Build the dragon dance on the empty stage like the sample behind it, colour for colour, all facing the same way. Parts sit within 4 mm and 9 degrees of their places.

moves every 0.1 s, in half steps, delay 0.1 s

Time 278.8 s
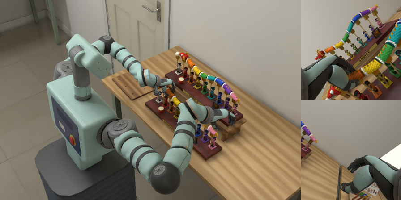C542 R571754498533594510590466528039t512514604i520565605m506565605e512726416 L523803603522597511422524442019t513476604i520446606m505444605e443752638

L497498501t499500500i500499500m500499500
Lt499501500
L496496498t500501500i500498500m500498500
L495488497t500502500i500498500m500498500
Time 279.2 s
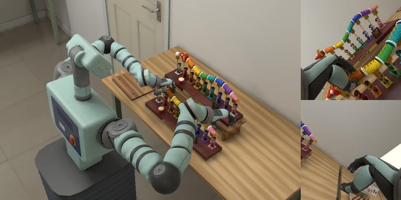C542 R571754498533594510590466528039t512514604i520565605m506565605e512726416 L523803603522597511422524442022t513478604i520444606m505443605e443752638

L492476498t500503500i500497500m500497500
L487458499t500509500i500490500m500491500
L482442501497500501500t500509500i500489500e489458506
L469424514495500502500e466444515
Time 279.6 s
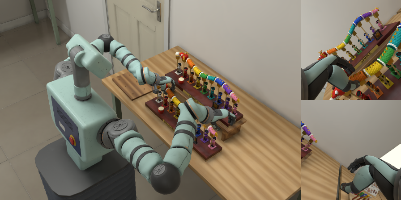C542 R571754498533594510590466528039t512514604i520565605m506565605e512726416 L521796603522597511422524442033t513483604i520438606m505437605e441746639

L458412534495502502500t500504500i500497499
L451432563492502503500
L447466590489502504500
L447504610489502504500
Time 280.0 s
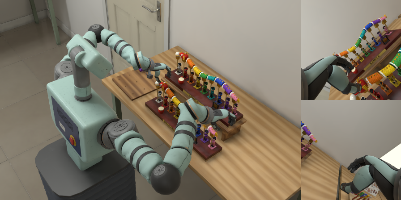C542 R571754498533594510590466528039t512514604i520565605m506565605e512726416 L512781613520598505421519442043t513488604i520433605m505433605e423738645

L452532619489500504500
L455546620492500503500
L458550619492502503500
L459552618492502503500
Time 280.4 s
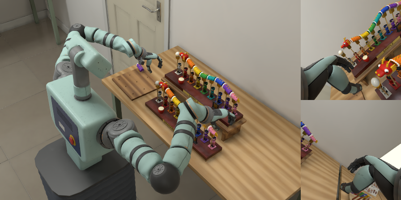C542 R571754499533594510590466528039t512514604i520565605m506565605e512726416 L502789639518598497420513442043t513489604i520433605m505433605e402743648

L457552617492502503500e455506497
L458552615492502503500
L458550615492502503500
L459552613492502503500
